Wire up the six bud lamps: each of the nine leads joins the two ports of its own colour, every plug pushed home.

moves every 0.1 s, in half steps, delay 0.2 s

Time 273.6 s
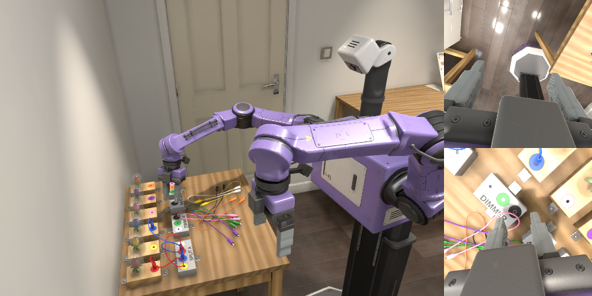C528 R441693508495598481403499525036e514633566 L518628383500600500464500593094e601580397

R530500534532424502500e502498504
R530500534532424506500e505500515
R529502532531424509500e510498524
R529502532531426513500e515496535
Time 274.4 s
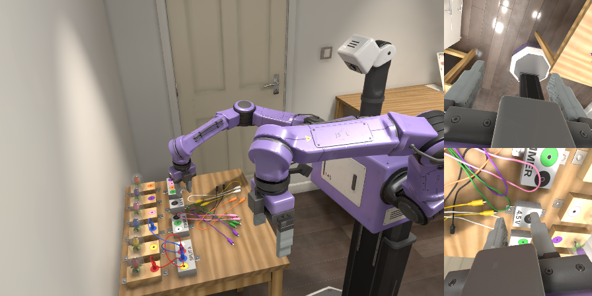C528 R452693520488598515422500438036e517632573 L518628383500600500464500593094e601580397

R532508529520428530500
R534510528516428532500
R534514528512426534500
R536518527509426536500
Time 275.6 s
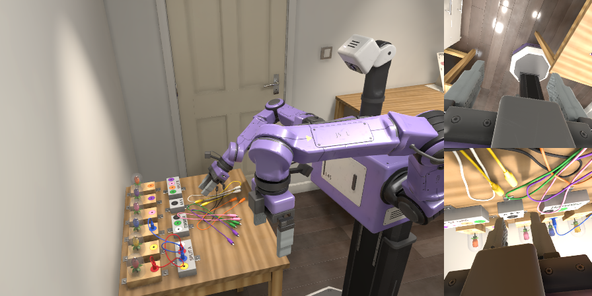C528 R468703533432569476534500406036e558646609 L519628383500600500464500593094e601580397

R503520501497490504500
hold
hold
R500500500
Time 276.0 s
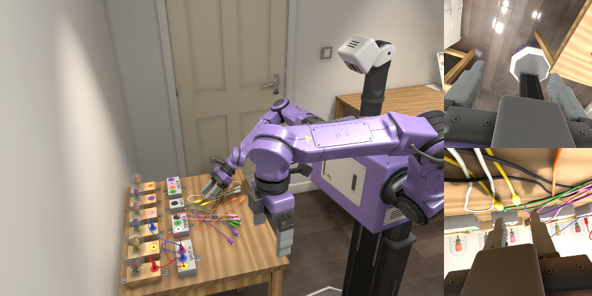C528 R470711534432563462549500413036e563647610 L518628383500600500464500593094e601580397

R498500501500502500488
R495508498499502503500
R493516495496504506500
R492526493495504507500
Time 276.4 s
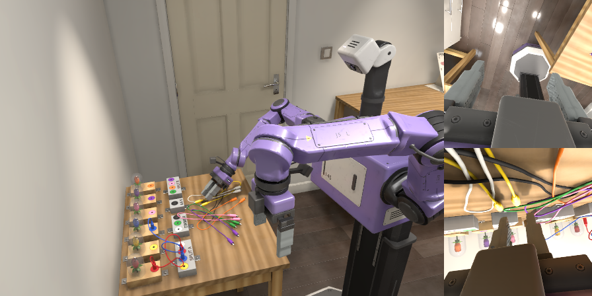C528 R470711534432563462549500413024e563647610 L518628383500600500464500593094e601580397

R492530493495504507500
R496532496496502506500
R498526496
R500516500
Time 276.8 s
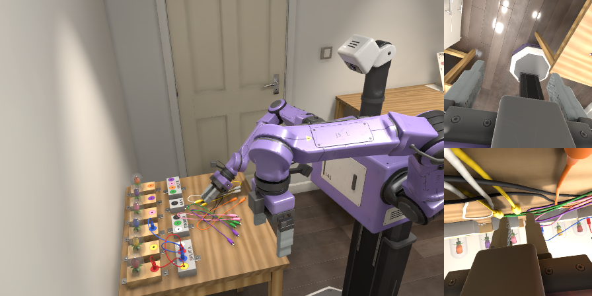C528 R468716533428559462547500412024e559648609 L518628383500600500464500593094e601580397

hold
R500502500
hold
R500500500500500500476
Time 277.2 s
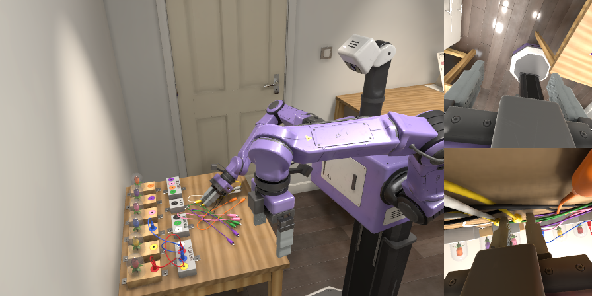C528 R468718533428558462547500412024e558648609 L518628383500600500464500593094e601580397

hold
hold
hold
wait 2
R499480494504512494500
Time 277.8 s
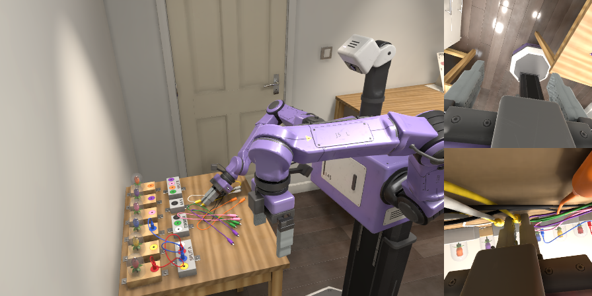C528 R468718533428558462547500412010e558648609 L518628383500600500464500593094e601580397

R500462487506524486500
R503450470510538475500
R505450457511550468500
R506454445509560464500
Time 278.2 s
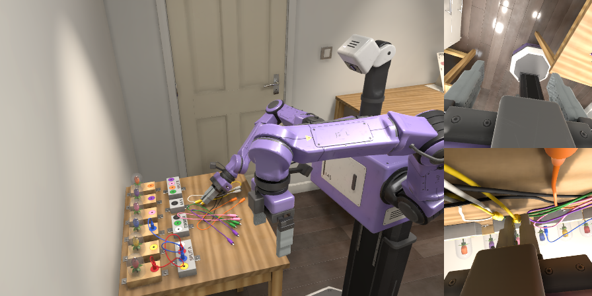C528 R468714532428562469539500408010e557648609 L518628383500600500464500593094e601580397

R504458440507566461500e367456417
R502464436503570461500
R503468434501570462500
R502470432496572462500
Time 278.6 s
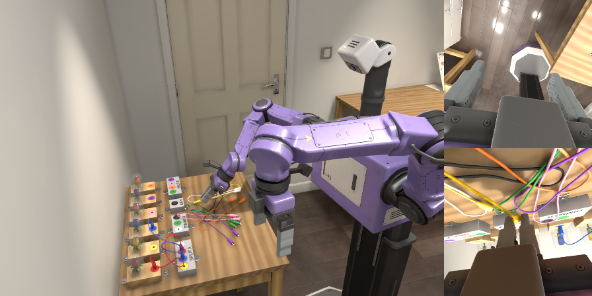C528 R468706521440580499499499400010e535640596 L518628383500600500464500593094e601580397

R501472430493572463500
R499476431487572464500
R499480431483572466500
R496482435479574470500e465478417
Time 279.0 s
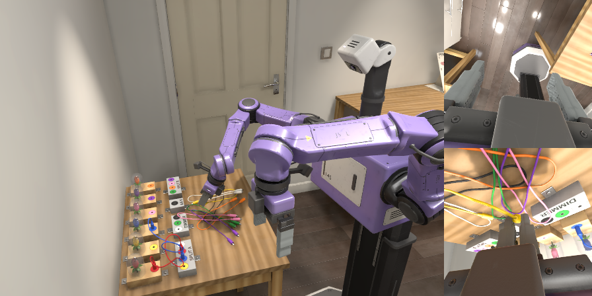C528 R468701510462591518457500410010e519631576 L518628383500600500464500593094e601580397

R497482436477574471500e474488430
R496484437474574475500
R493484436471572479500
R492488435470574484500
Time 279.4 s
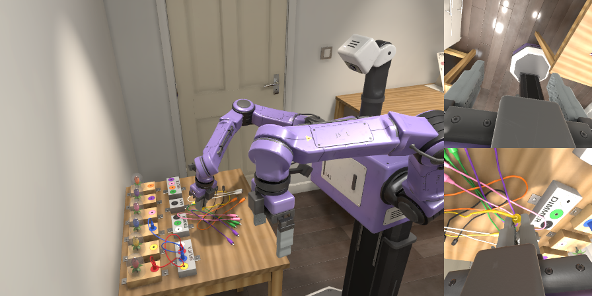C528 R468698498487598516422500437010e513628562 L518628383500600500464500593094e601580397

R490488436469574487500
R491488437466574490500e494506483
R489490438466574495500
R488492436468574498500
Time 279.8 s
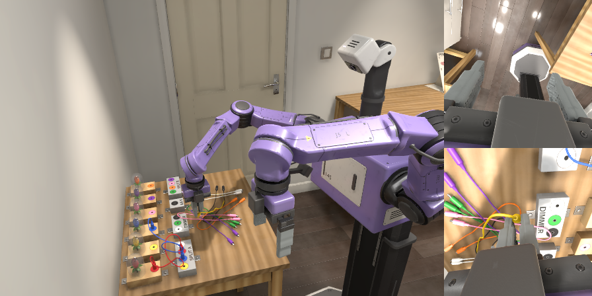C528 R466696487500600501403500477010e512627556 L518628383500600500464500593094e601580397

R488494435467576501500
R488494432469576504500
R490494431470574508500e502490495
R488496430472574512500e500490487
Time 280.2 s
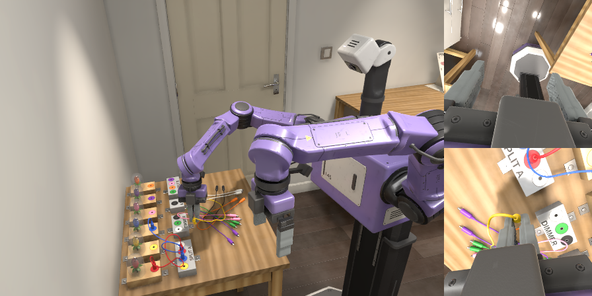C528 R464695476496598482402500522010e512627555 L518628383500600500464500593094e601580397

R487498428473576513500e500484478
R487500428475576517500e500474460
R488504426478576518500e501470444
R487510424481576521500e504468422
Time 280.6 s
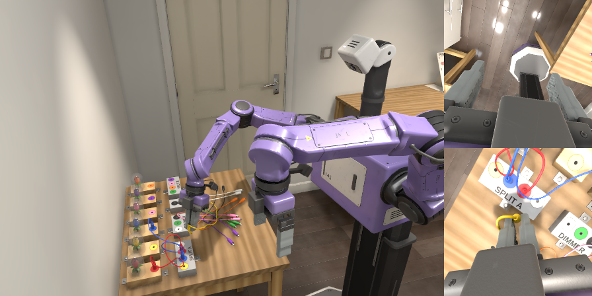C528 R461695464478594473422500563010e512624551 L518628383500600500464500593094e601580397

R487518424484574521500e506472401
R487526428487570524500e511482387
R487538437491562522500
R489546452494546519500
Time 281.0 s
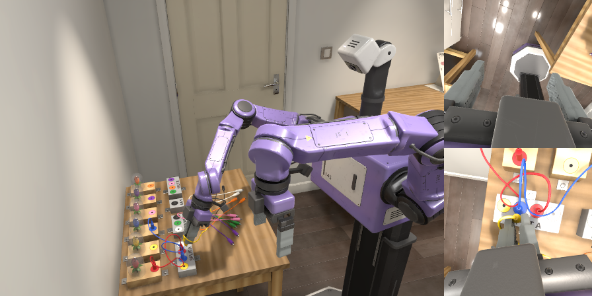C528 R459698451456587479457500590010e512620535 L518628383500600500464500593094e601580397

R491550469497530513500
R495538485499516507500
hold
hold
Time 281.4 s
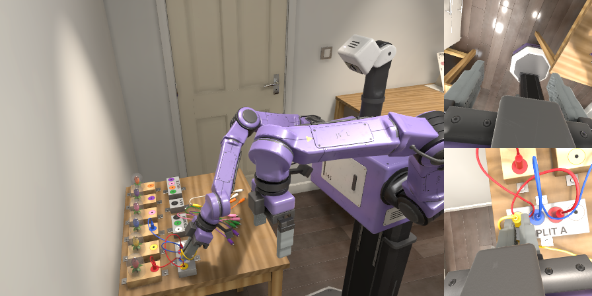C528 R457705444445583488478500598010e514622521 L518628383500600500464500593094e601580397

hold
hold
hold
hold
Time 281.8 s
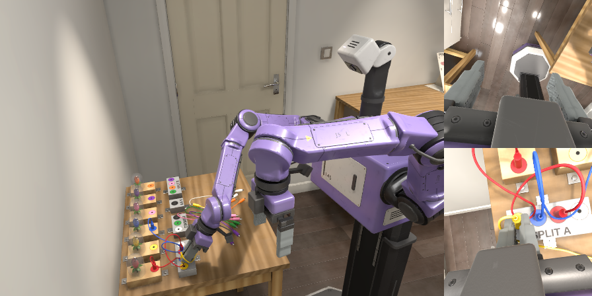C528 R457706444445582488479500598010e514623521 L518628383500600500464500593094e601580397

R502506499
R504512498498500501500
R504516498
R502518499
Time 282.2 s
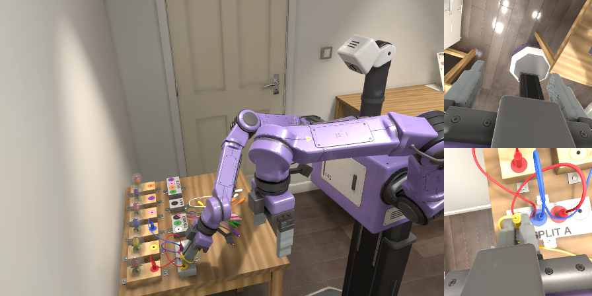C528 R457707444444582488479500598010e514623520 L518628383500600500464500593094e601580397

R500522500
R498526501
R500530500e496520496
R498532501e495522498
